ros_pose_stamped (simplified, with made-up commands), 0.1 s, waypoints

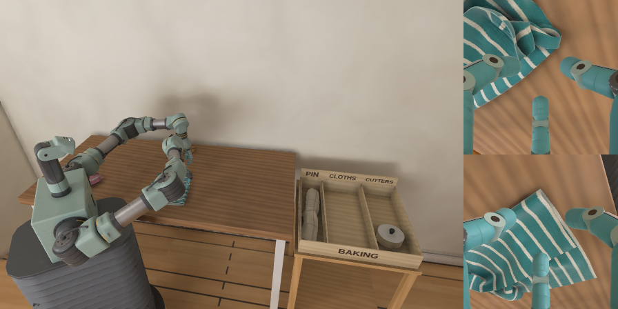R 478 86 965, 0 0 -100, -100 8 0, 52, tips 0 -34 147, 30 17 147, -30 17 146. L 569 303 960, 0 0 -100, 57 82 0, 44, tips 0 29 146, 26 -15 146, -26 -15 146. Base. Camera 272 -1027 1880, 33 76 -55, 91 -41 -2
right_pose: {position: {x: 0.4777, y: 0.0864, z: 0.9647}, orientation: {x: 0.677, y: -0.736, z: 0.000, w: 0.000}}
right_gripper: {position: 0.0525}
right_thumb: {thumb_x: 0.0000, thumb_y: -0.0345, thumb_z: 0.1468}
right_index: {index_x: 0.0297, index_y: 0.0169, index_z: 0.1467}
right_middle: {middle_x: -0.0295, middle_y: 0.0170, middle_z: 0.1465}
left_pose: {position: {x: 0.5695, y: 0.3032, z: 0.9596}, orientation: {x: 0.297, y: 0.955, z: 0.000, w: 0.000}}
left_gripper: {position: 0.0436}
left_thumb: {thumb_x: 0.0000, thumb_y: 0.0291, thumb_z: 0.1464}
left_index: {index_x: 0.0256, index_y: -0.0150, index_z: 0.1464}
left_middle: {middle_x: -0.0264, middle_y: -0.0154, middle_z: 0.1462}
base: {forward: 0.0000, left: 0.0000, turn_left: 0.000}

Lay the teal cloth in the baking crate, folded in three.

right_pose: {position: {x: 0.4772, y: 0.0861, z: 0.9652}, orientation: {x: 0.677, y: -0.736, z: 0.000, w: 0.000}}
right_gripper: {position: 0.0520}
right_thumb: {thumb_x: 0.0000, thumb_y: -0.0338, thumb_z: 0.1461}
right_index: {index_x: 0.0293, index_y: 0.0175, index_z: 0.1467}
right_middle: {middle_x: -0.0296, middle_y: 0.0172, middle_z: 0.1464}
left_pose: {position: {x: 0.5448, y: 0.3005, z: 0.9426}, orientation: {x: 0.297, y: 0.955, z: -0.002, w: 0.005}}
left_gripper: {position: 0.0340}
left_thumb: {thumb_x: 0.0000, thumb_y: 0.0249, thumb_z: 0.1454}
left_index: {index_x: 0.0206, index_y: -0.0115, index_z: 0.1454}
left_middle: {middle_x: -0.0216, middle_y: -0.0120, middle_z: 0.1452}
base: {forward: -0.0005, left: 0.0003, turn_left: 0.000}
